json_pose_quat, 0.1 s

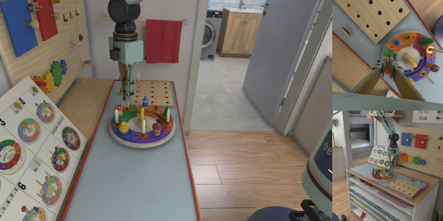R 767 -393 114, 0 0 -100, -64 77 -1, 10. Base. Camera 669 435 557, -7 -85 -52, -100 5 6
{"arm": {"position": [0.767, -0.393, 0.114], "rotation": [0.000, -0.340, 0.940, -0.003], "gripper": 0.010}, "base": [0.000, 0.000, 0.000]}

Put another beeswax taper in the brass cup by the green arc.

{"arm": {"position": [0.767, -0.393, 0.109], "rotation": [0.001, -0.340, 0.940, -0.004], "gripper": 0.006}}
